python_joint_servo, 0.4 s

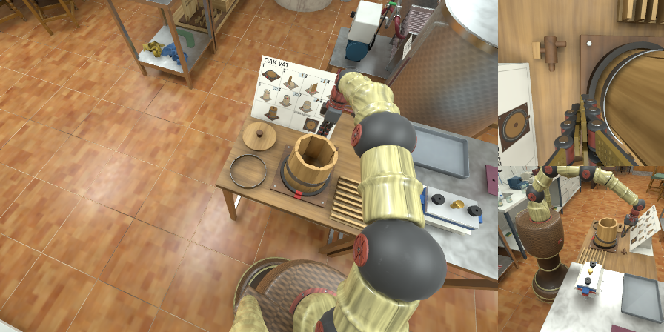R joints -20 40 44 39 3 67 -85, 679 257 904, -19 -1 -98, -95 -24 19, 0. Torso joints 289. Base. Camera 34 228 1759, 37 23 -90, 53 -85 0
arm.servo_j([-0.354, 0.702, 0.766, 0.679, 0.061, 1.171, -1.484])
arm.gripper.move(0.000)
torso.move(0.289)
base.move(0.000, 0.000, 0.000)

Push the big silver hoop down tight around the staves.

arm.servo_j([-0.506, 0.751, 0.716, 0.656, -0.086, 1.232, -1.011])
